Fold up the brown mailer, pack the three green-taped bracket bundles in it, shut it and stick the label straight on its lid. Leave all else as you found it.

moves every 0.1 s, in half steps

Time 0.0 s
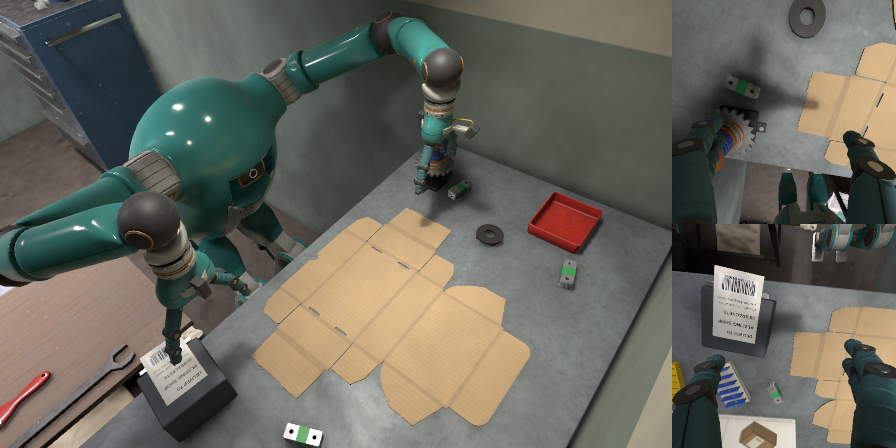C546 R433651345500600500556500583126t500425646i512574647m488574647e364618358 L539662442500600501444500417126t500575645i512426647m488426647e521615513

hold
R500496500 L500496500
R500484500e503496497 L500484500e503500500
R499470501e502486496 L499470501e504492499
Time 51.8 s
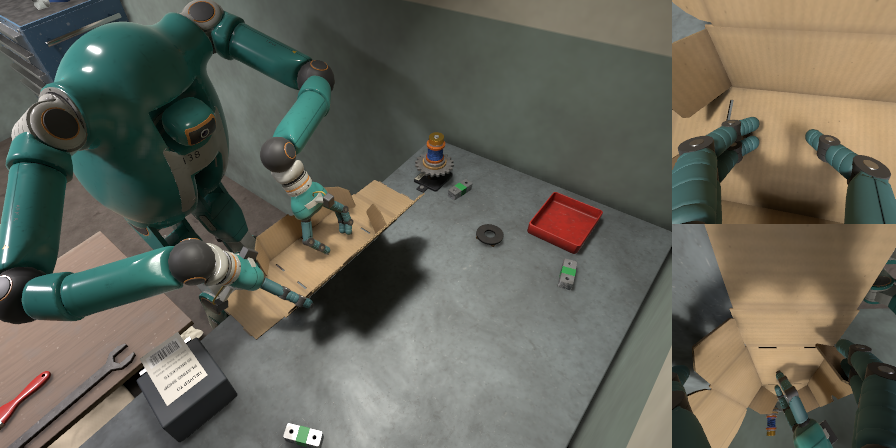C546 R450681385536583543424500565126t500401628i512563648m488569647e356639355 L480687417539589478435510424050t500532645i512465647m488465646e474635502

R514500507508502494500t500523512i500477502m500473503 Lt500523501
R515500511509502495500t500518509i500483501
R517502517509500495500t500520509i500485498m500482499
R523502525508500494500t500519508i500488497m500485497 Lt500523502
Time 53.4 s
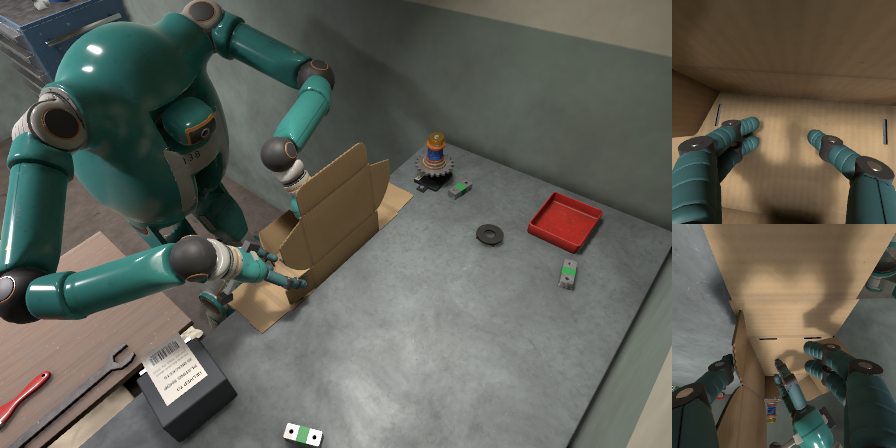C546 R451678387538581544424500565072t500443646i512532647m488533647e355639354 L480687417539589478435510424052t500534644i512465647m488465646e474635502

R422490458478502518500t500515499
R418498482498506501500t500511499m500505500 Lt500523502
R418506501517510483500t500504499 Lt500522502
R422512510528512474500t500500499e368470516
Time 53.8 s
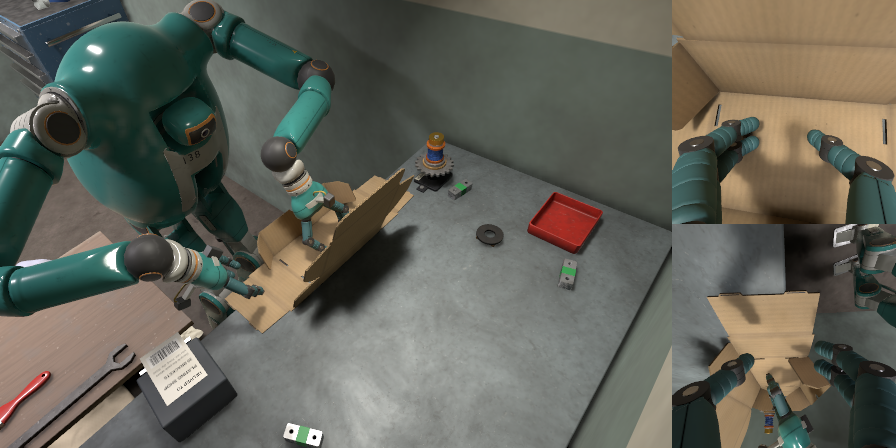C546 R433677382539583540427501569066t500459645i512541647m488542647e336630353 L480687417539589478435510424052t500534644i512465647m488465646e474635502

R432512515533510470500t500498500e380458521
R437512515533510470500e396468528 Lt500522503
R442514514530510473500e402504539
R451510509523510478500
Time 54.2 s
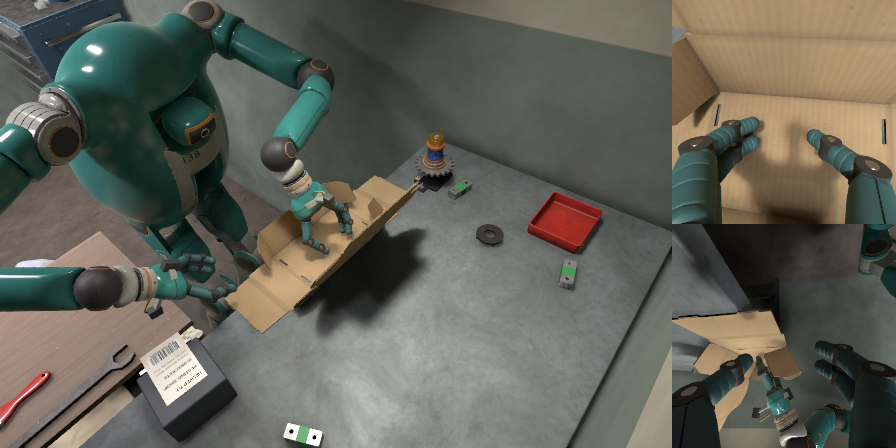C546 R419678387559562552433501574068t500457645i512542647m488542647e313625359 L480687417539589478435510424051t500534645i512465647m488465646e474635502

R471508503513506487500
R492506499506502495500
hold
R502504496
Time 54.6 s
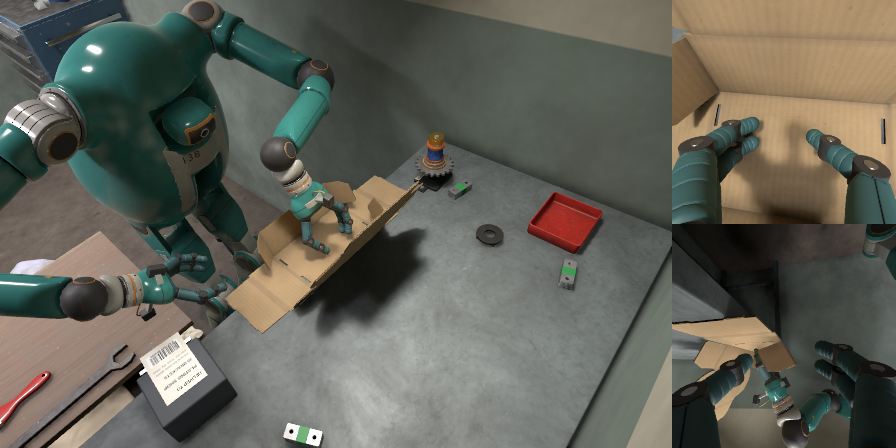C546 R415679388564554554435500576068t500457645i512542647m488542647e306629363 L480687417539589478435509425051t500533645i512465647m488465646e474635502

Lt500522501
hold
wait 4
R500506497
hold
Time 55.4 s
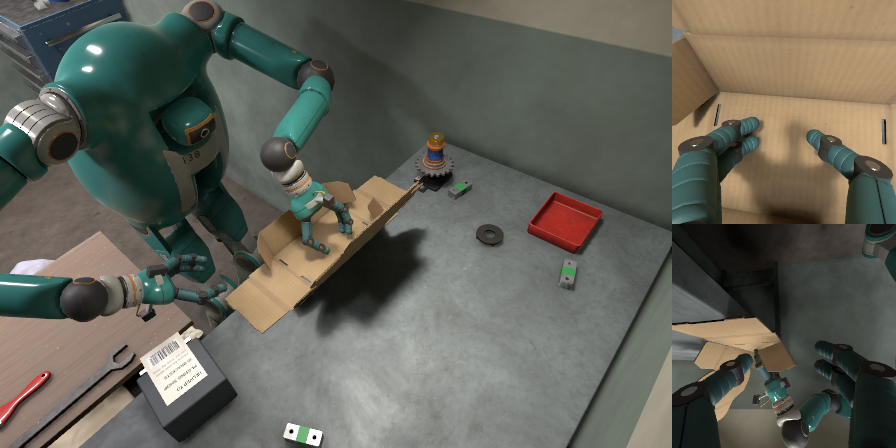C546 R415679388564554554435500576068t500457645i512542647m488542647e306629363 L480687417539589478435510424051t500533644i512465647m488465646e474635502

hold
R503502497498498501500t500499500i500501500m500501500 L494530499
R515494503490490510500t500491500i500510500m500509500 L496520501
R529484510480480519500t500486500i500514500m500514500 L497508503507502499500
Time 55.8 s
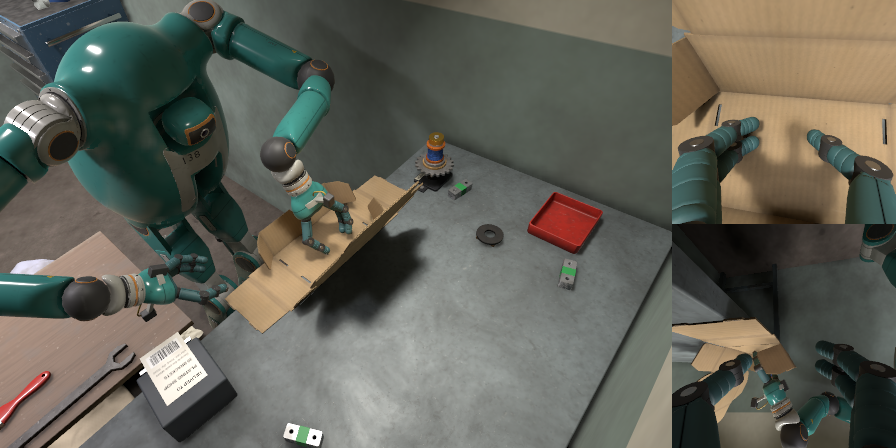C546 R416679388560558555433500574073t500454645i512544647m488544647e309627361 L480687417539589478435510424052t500535645i512465647m488465646e475635502

R539480507473476524500e582468458 L501500507507504499500
R544482503472476526500e591514469 L506494513507506499500t500513501
R552488488472476523500e602540476 L506498513504506499500t500504500
R565500462476478518500e610542482 L506510511t500494500
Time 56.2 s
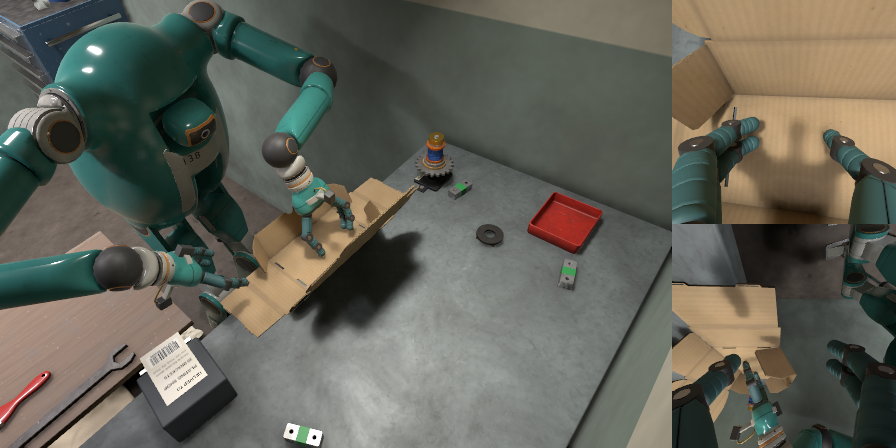C546 R425675388539577550420501561095t500443645i512555647m488555647e328626353 L481685419539590479432512427071t500553647i512465647m488465646e476633503

R574514445480480514500 L504524507t500486499
R577518436485482510500 L503526503t500485499
R577520436486482509500 L504530505t500484499
R575522443488484507500 Lt500484499
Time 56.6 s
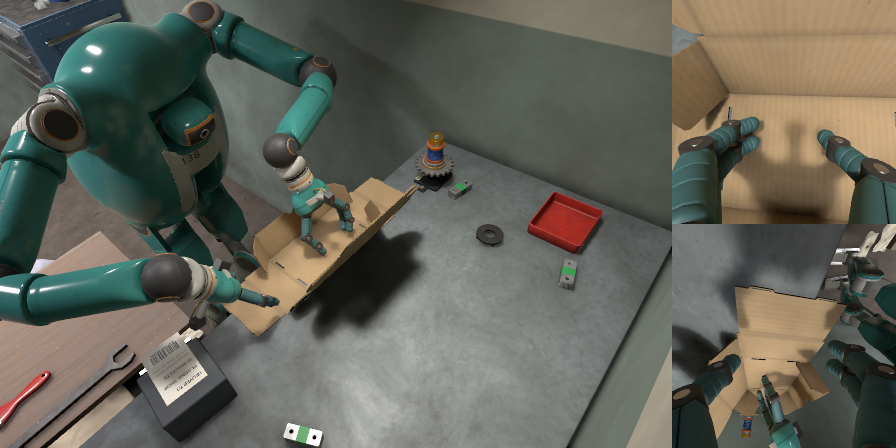C546 R441679375525586545412500548096t500443645i512555647m488556647e352633352 L480687418538590476432510428063t500545645i512465647m488465646e476634504

R569526464489488506500 Lt500484500
R558528499494494502500 L510526512t500483500
R542524523 Lt500485500
R521516535502500499500 Lt500486499
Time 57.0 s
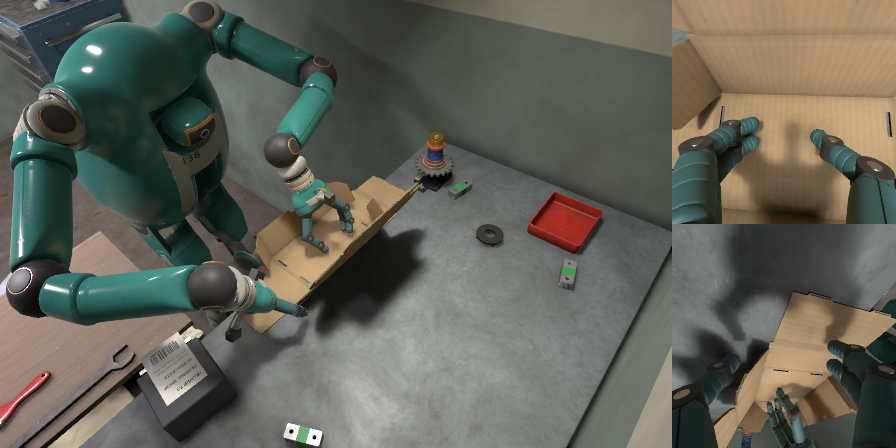C546 R452684373520588542410500543096t500443645i512555647m488556647e368635355 L480687418537590476431509428055t500537645i512465647m488465646e476635505

R504508536503500497500
R488502533505500496500
R482496528506500498500 Lt500497501
R482494528506500498500 Lt500501502
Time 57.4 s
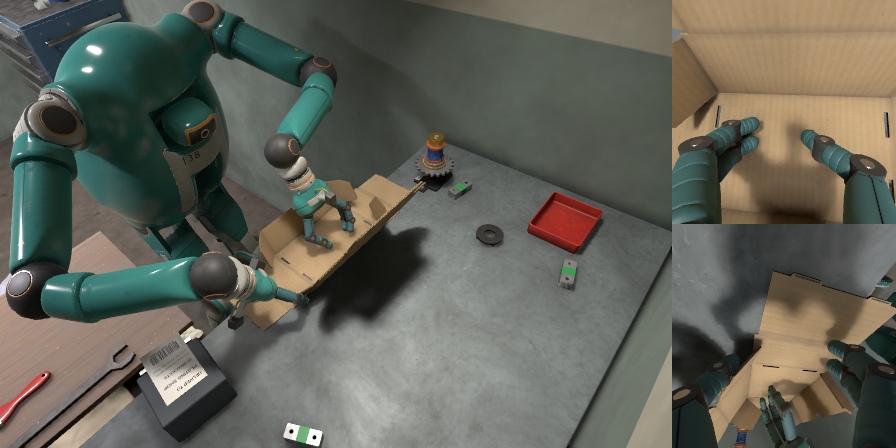C546 R451684380521587545410500543096t500442645i512555647m488556647e365637355 L481687419538590477432510428045t500527644i512465647m488464646e476635505

R482494528506502498500 Lt500503502
R484496528506502498500 Lt500505502
R488498526504502499500 Lt500507503
R490498519504500499500t500502501 Lt500509503
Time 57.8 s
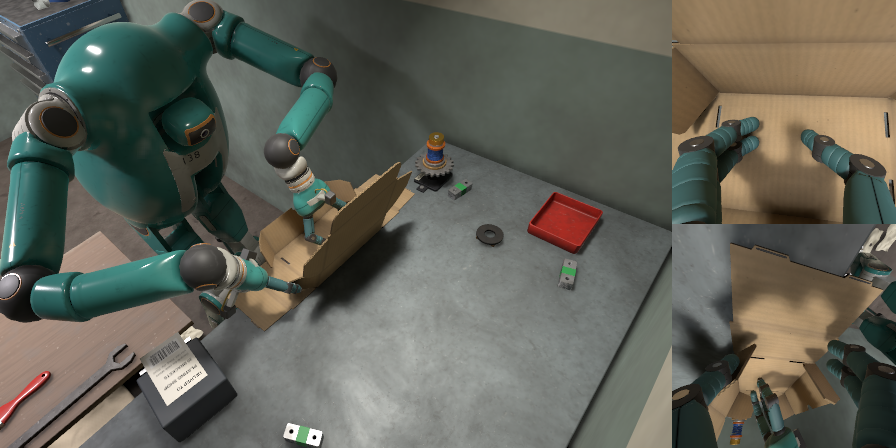C546 R447683386524585548410500544097t500441645i512555647m488556647e360638354 L481687419538590477432510428045t500527644i512465647m488465646e476635505

R493498514 Lt500510503
R498500507 Lt500511503
Rt500503500 Lt500512502
Lt500514502
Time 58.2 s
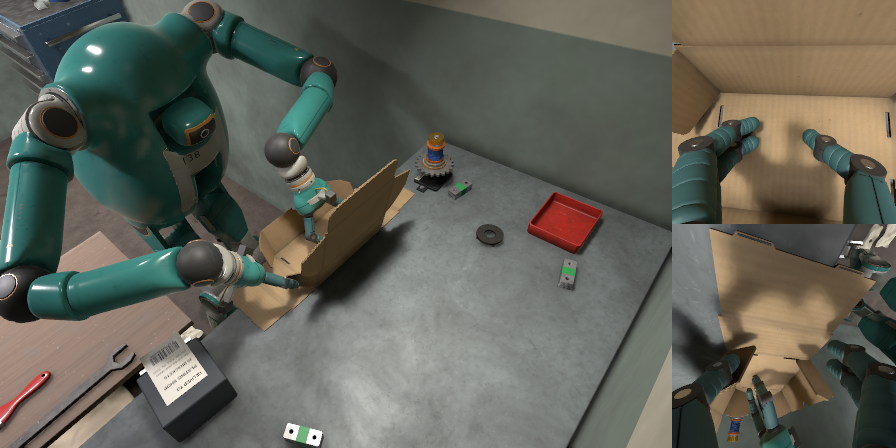C546 R446682388524584549410500544096t500442646i512555647m488556647e359638354 L481687420538590477432510427047t500529645i512465647m488465646e476634505

Lt500514502
Rt500502500 Lt500515502
Lt500516503
R504502502502504499500 L500526500t500516503
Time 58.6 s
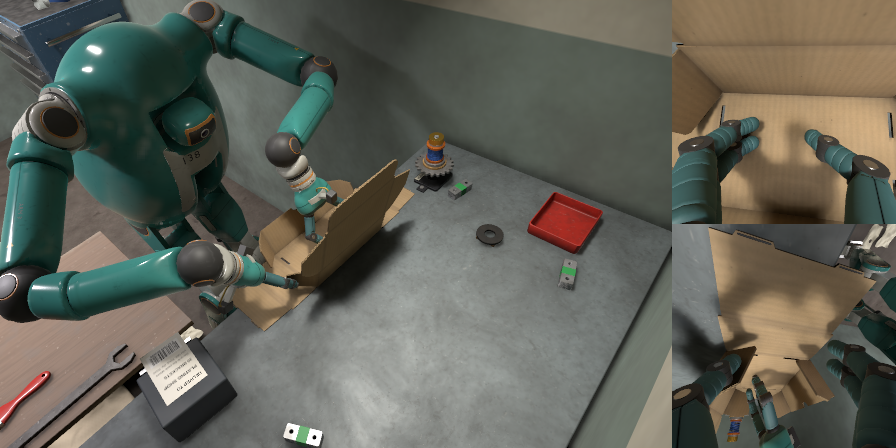C546 R446682388524584549410500544095t500443645i512555647m488556647e359638354 L482687420538590477432510427049t500531644i512465647m488465646e476634505

R508500506504510499500 L500528500t500517503
R513500513504516499500 L500530500t500518502
R520502518503520497500 L500532500t500519502
R522502521505522496500 L500534500t500520502
